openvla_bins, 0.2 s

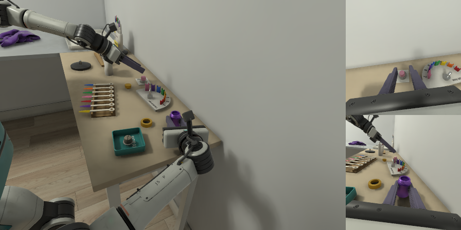R 4 16 693, -23 -33 92, 97 -4 23, 32. L -154 -217 885, 65 29 70, 49 55 -68, 40. Base. Camera 437, 10 -81 -58

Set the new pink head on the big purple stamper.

128 128 128 128 128 128 0 126 133 137 130 124 124 80 128 128 128
